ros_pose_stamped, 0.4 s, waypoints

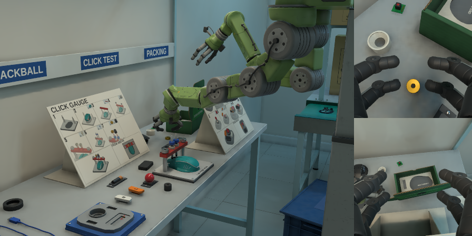R 603 -353 365, 67 -6 -74, -9 -100 0, 74, tips 18 -45 146, 18 45 147, -18 45 147, -18 -45 147. L 694 -177 52, 41 -53 -74, -79 -61 0, 35, tips 19 26 131, 18 -25 131, -18 -25 130, -18 25 130. Base. Camera -142 1380 562, 43 -86 -25, -89 -45 1
right_pose: {position: {x: 0.6029, y: -0.3525, z: 0.3647}, orientation: {x: 0.933, y: -0.040, z: 0.358, w: 0.015}}
right_gripper: {position: 0.0742}
right_thumb: {thumb_x: 0.0184, thumb_y: -0.0449, thumb_z: 0.1464}
right_index: {index_x: 0.0184, index_y: 0.0453, index_z: 0.1467}
right_middle: {middle_x: -0.0184, middle_y: 0.0454, middle_z: 0.1466}
right_ring: {ring_x: -0.0184, ring_y: -0.0452, ring_z: 0.1468}
left_pose: {position: {x: 0.6936, y: -0.1770, z: 0.0519}, orientation: {x: 0.839, y: -0.411, z: 0.320, w: 0.159}}
left_gripper: {position: 0.0352}
left_thumb: {thumb_x: 0.0185, thumb_y: 0.0258, thumb_z: 0.1306}
left_index: {index_x: 0.0184, index_y: -0.0253, index_z: 0.1310}
left_middle: {middle_x: -0.0184, middle_y: -0.0250, middle_z: 0.1302}
left_ring: {ring_x: -0.0184, ring_y: 0.0254, ring_z: 0.1305}
base: {forward: 0.0000, left: 0.0000, turn_left: 0.000}

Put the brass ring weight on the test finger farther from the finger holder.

right_gripper: {position: 0.0746}
right_thumb: {thumb_x: 0.0184, thumb_y: -0.0448, thumb_z: 0.1464}
right_index: {index_x: 0.0184, index_y: 0.0450, index_z: 0.1467}
right_middle: {middle_x: -0.0184, middle_y: 0.0446, middle_z: 0.1469}
right_ring: {ring_x: -0.0184, ring_y: -0.0452, ring_z: 0.1467}
left_pose: {position: {x: 0.6913, y: -0.1764, z: 0.0116}, orientation: {x: 0.837, y: -0.411, z: 0.324, w: 0.159}}
left_gripper: {position: 0.0350}
left_thumb: {thumb_x: 0.0185, thumb_y: 0.0254, thumb_z: 0.1307}
left_index: {index_x: 0.0184, index_y: -0.0259, index_z: 0.1312}
left_middle: {middle_x: -0.0184, middle_y: -0.0251, middle_z: 0.1301}
left_ring: {ring_x: -0.0184, ring_y: 0.0254, ring_z: 0.1306}
